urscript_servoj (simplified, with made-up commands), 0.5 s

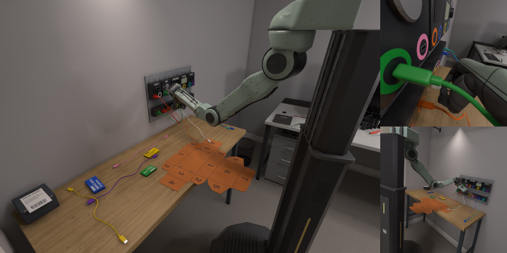R joints 29 39 69 -35 -80 91, 678 -465 170, 40 -19 -90, -41 -91 0, 0, tips 23 48 129, 25 62 131, 8 54 76, -14 52 67. Torso joints 697. Base. Camera 182 762 689, 27 -85 -45, -95 -30 0
servoj([0.5113, 0.6740, 1.2059, -0.6190, -1.4006, 1.5955])
rq_move(255)
set_thumb([0.023, 0.048, 0.129])
set_index([0.025, 0.062, 0.131])
set_middle([0.008, 0.054, 0.076])
set_ring([-0.014, 0.052, 0.067])
set_torso([0.697])
set_base([0.000, 0.000, 0.0000])

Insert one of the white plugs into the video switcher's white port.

servoj([0.5041, 0.7308, 1.1017, -0.6263, -1.3636, 1.6292])
set_thumb([0.028, 0.077, 0.107])
set_index([0.032, 0.035, 0.107])
set_ring([-0.014, 0.051, 0.067])
set_base([0.000, 0.000, 0.0001])
